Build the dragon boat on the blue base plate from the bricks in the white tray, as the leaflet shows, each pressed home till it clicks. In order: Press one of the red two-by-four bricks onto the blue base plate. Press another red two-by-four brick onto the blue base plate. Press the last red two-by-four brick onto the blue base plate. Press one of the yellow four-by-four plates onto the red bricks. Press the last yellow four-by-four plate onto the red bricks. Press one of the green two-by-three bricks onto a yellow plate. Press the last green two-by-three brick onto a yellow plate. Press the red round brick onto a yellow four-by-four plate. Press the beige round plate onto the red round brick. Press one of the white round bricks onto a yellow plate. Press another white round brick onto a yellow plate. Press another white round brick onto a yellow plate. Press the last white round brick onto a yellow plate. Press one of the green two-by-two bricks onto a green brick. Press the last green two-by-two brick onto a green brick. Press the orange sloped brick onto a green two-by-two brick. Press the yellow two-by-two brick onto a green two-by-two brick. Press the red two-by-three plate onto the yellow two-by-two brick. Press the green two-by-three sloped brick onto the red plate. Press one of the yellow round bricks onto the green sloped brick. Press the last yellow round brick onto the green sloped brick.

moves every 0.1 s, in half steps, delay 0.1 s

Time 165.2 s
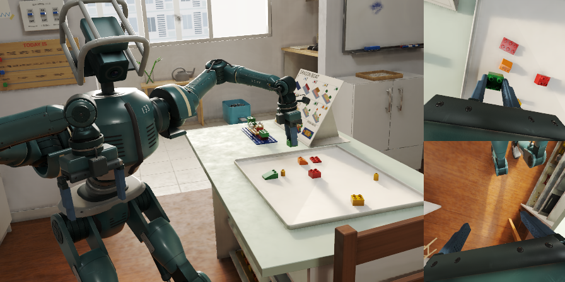C518 R431598442500600500570499571110e360556423 L563621604511599504527501404030e495554643

L462496638e416482521
L462496638502502499500e426492517
L461498636503502501500e436500514
L462500638e446508512
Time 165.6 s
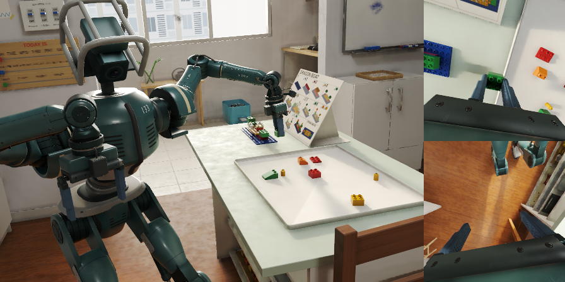C518 R431598442500600500570499571110e360556423 L554619636511599503525500403030e474551648

L463504635501504502500
L466506624
L468510609502502499500
L476516580
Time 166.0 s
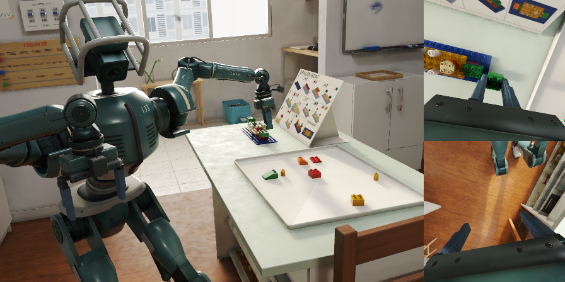C518 R431598442500600500570499571110e360556423 L548620660510599503523500403030e468553650

L487520548
L495514522
L500506507
hold
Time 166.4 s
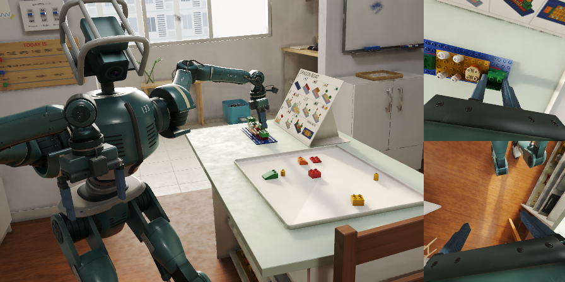C518 R431598442500600500570499571110e360556423 L544623672511599503523501403030e467556651

hold
L501506497500502500500
L501510497
L502510499
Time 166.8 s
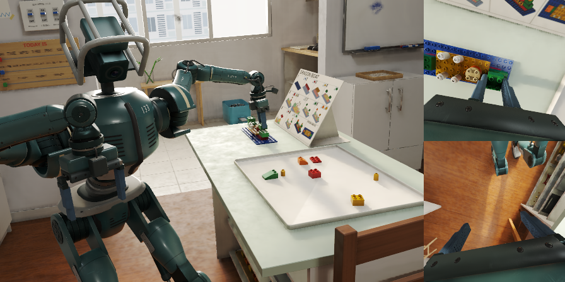C518 R431598442500600500570499571110e360556423 L544624672511599503522501402030e467556651

L500506500
hold
L500502500
hold
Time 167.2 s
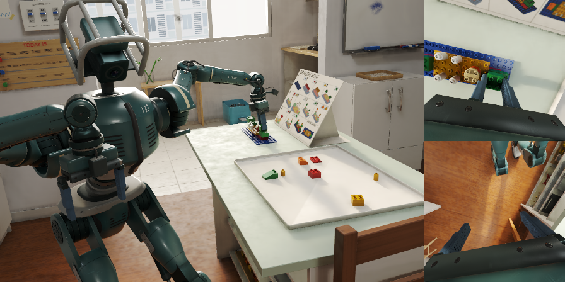C518 R431598442500600500570499571110e360556423 L544625672511599503522501402030e467556651

L500502500
L500504500
L500506500
L500514500
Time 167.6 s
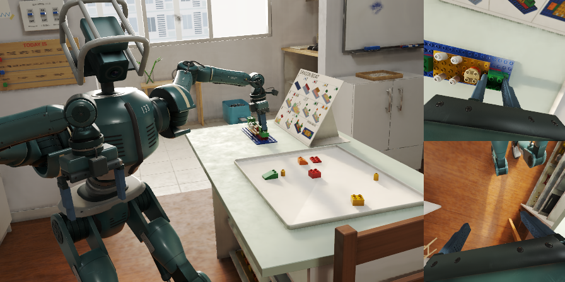C518 R431598442500600500570499571110e360556423 L544626672511599503522501402030e467556651

L500522500
L500522500
hold
hold
L500510500
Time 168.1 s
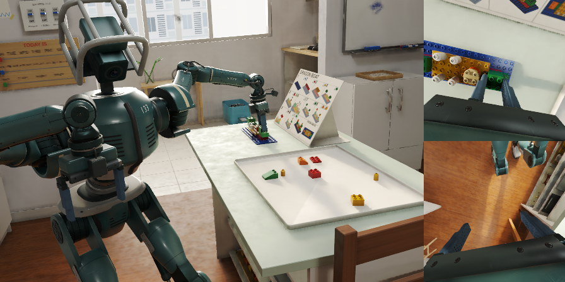C518 R431598442501600500570499571110e360556423 L544627672512599503522501402030e467557651

L500502500499500503510e498506501
L500502500498500501506
hold
hold
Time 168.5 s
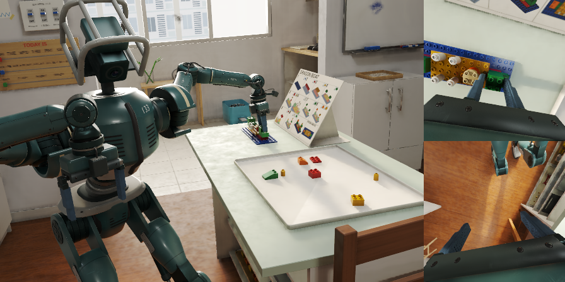C518 R431598442500600500570499571110e360556423 L544627672511599503522500402036e467558651

L500498500
hold
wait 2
L500474500
L502450492501500502504
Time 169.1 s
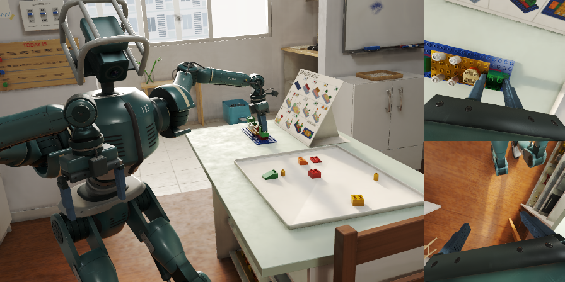C518 R431598442500600500570500571110e360556423 L544625672511599503522500402036e467557651

L517446455500502507500
L532462410497506511500
L543480382496508516500
L546490371497508518500e569494486
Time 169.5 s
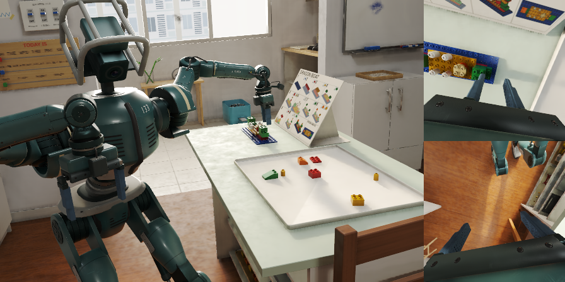C518 R431598442500600500570500571110e360556423 L550616657504600502519501402040e474551649

L548500368497508518500
L548504368496508516500
L544508370496508516500
L545510367497508518500
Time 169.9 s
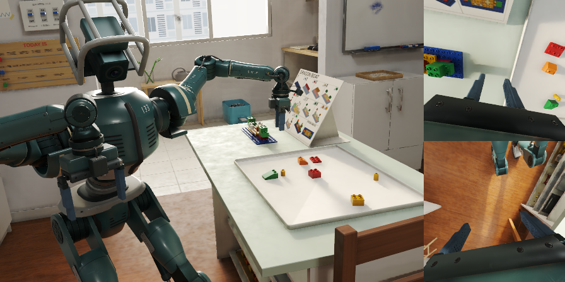C518 R431598442500600500570500571110e360556423 L560617629491600500513501401040e491553644

L546516369497508518500e603554461
L547522373497508518500e603576453
L540530386498508515500e592584448
L533538405498506513500
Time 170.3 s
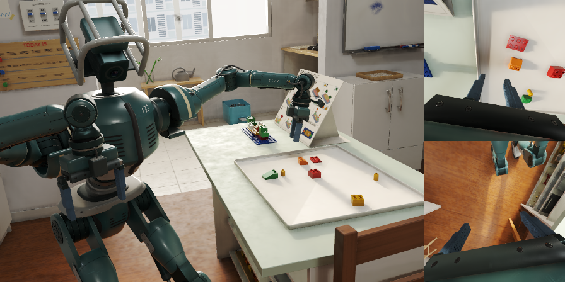C518 R431598442500600500570500571110e360556423 L569621602478598499507501400040e513567634

L520544441
L509544476499502503500
L502528499
hold
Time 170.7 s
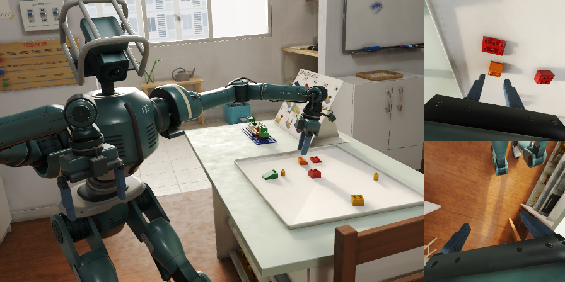C518 R431598442500600500570500571110e360556423 L571630595474597500505501400040e519575629

hold
hold
L500510500
L500520500501500497500
L500528500
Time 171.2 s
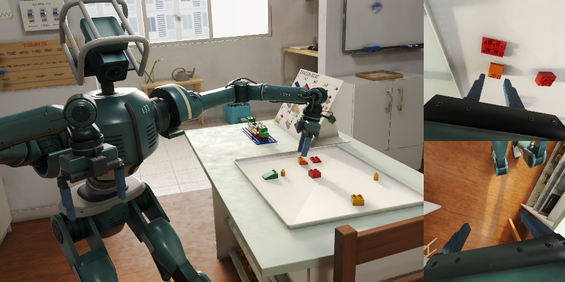C518 R431598442500600500570499571110e360556423 L572630595475597499505501400040e519574629

L500530500500500500500
L500526500
L500520500
hold
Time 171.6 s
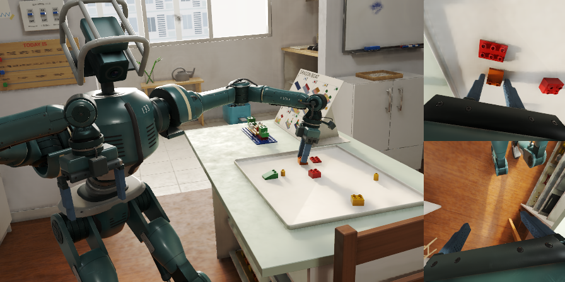C518 R431598442500600500570500571110e360556423 L572637595475597500505501400040e519575629

hold
hold
L500500500500500500460
hold
hold
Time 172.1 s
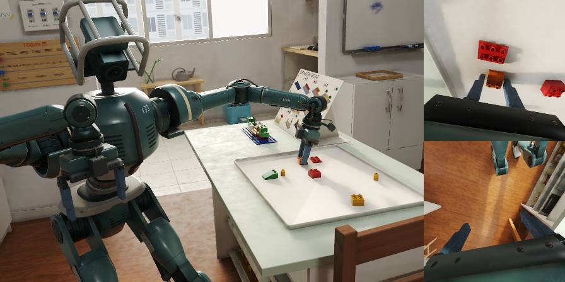C518 R431598442500600500570499571110e360556423 L571638595475597500505501400035e519575629

hold
hold
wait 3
L499476505500502500500
L494454518500506500500
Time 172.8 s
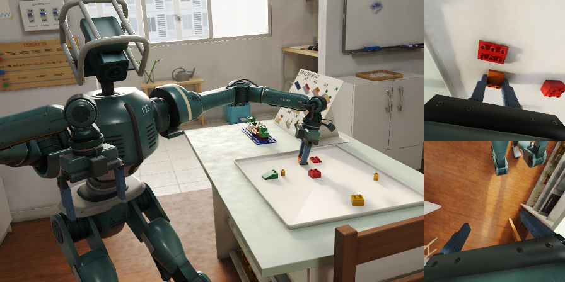C518 R431598442500600500570500571110e360556423 L571637595475597500505501400031e519575629

L484444550500516500500
L472448585500528500500
L466456612500536500500
L461464625500540500500e438438536
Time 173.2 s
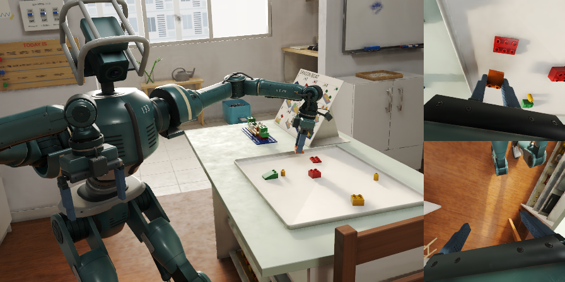C518 R431598442500600500570500571110e360556423 L568626608476597503490501400031e510563635

L459470628500542500500e435448532
L457474629500544500500e438458529
L460478630501544502500
L462482629501542502500
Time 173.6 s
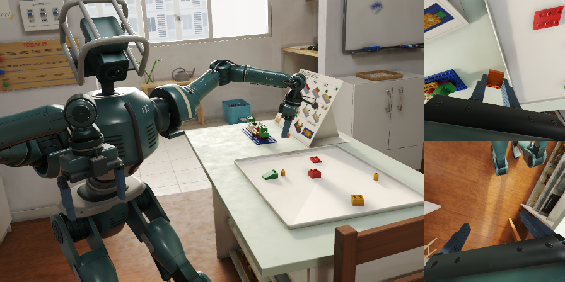C518 R431598442500600500570499571110e360556423 L559620634477597510461500408031e497554642

L460484630500542500500
L458486631502544499500
L460488630502544499500
L462490629500544500500
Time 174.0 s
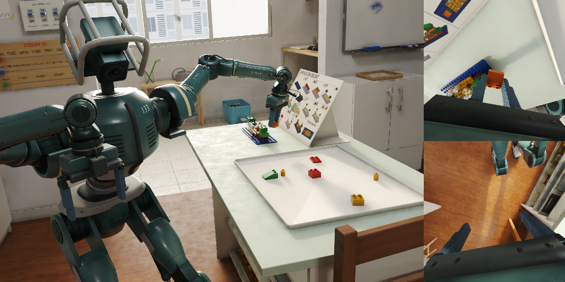C518 R431598442500600500570499571110e360556423 L551617662481597516435500424031e487550645

L460492630500544500500e467514515
L460494630502544499500e472520515
L462496629502544499500e482524513
L461498627503544501500e497526511
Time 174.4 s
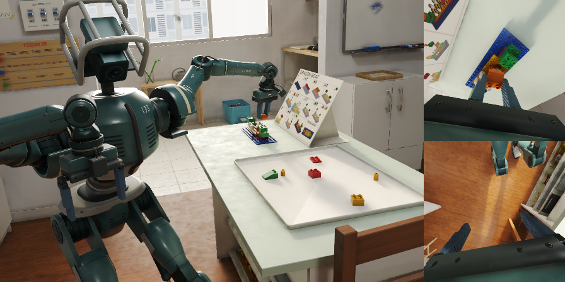C518 R431598442500600500570499571110e360556423 L543615686486597520417499445031e482553647

L464504618501540502500e510534505
L469508603501536502500e523540503
L479516574502526499500
L488520542502516499500
